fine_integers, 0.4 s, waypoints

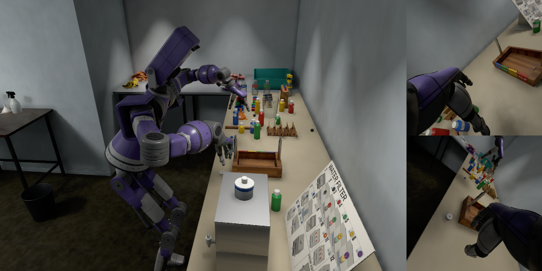R 402 -125 159, 16 -3 -99, 28 96 2, 44, tips 15 17 124, 24 76 125, 6 76 125, -10 40 66. L 438 342 233, 0 0 -100, -97 25 0, 71, tips 15 12 123, 16 -104 124, 6 -44 75, -10 -40 66. Base. Camera 518 -1245 818, -17 89 -43, 98 17 -4
40192,-12544,15888,4212,29439,-83,4359,1465,1728,12420,2394,7603,12514,581,7572,12550,-978,4008,6605,43788,34205,23260,19191,-24847,-33,7072,1482,1197,12307,1552,-10389,12435,631,-4362,7472,-979,-4020,6586,0,0,0

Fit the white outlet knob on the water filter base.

37447,-1312,7042,-22,29305,57,4398,1476,1667,12426,2392,7607,12512,579,7587,12554,-978,3987,6596,43799,34220,23254,19185,-24845,-16,7084,1492,1147,12359,1579,-10508,12381,629,-4360,7461,-978,-4036,6551,10,16,2
